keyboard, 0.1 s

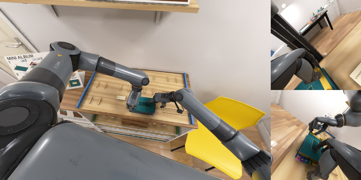R 142 647 311, -15 99 5, -94 -15 30, 47, tips 17 3 123, 27 89 125, 6 44 75, -13 40 67. L -26 636 297, 0 100 0, 33 0 95, 14, tips 17 -31 123, 25 -60 125, 6 -62 124, -14 -43 56. Base. Head 19 56. Camera 706, 0 83 56, 100 0 0

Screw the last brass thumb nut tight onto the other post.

R> x2 L> e10 x14 thumb 0 -1 0 index 0 1 -1
